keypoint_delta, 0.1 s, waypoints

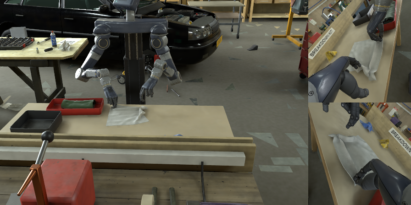R -283 905 1870, 0 100 0, 53 0 -85, 0, tips 15 41 125, 26 46 124, 8 51 125, -10 43 56, -22 42 51. L -55 840 1868, 0 100 1, 70 0 71, 73, tips 15 -4 124, 24 -92 126, 6 -93 125, -10 -40 66, -22 -40 59. Base. Camera 1744, 0 43 90, 100 1 0

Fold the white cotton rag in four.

R500500500498499500498499500t504529486i494489495m496488493r500499500l500500500 L497503503480501486520501513t500486500i500512500m500512500r500499499l501500499 B500501500
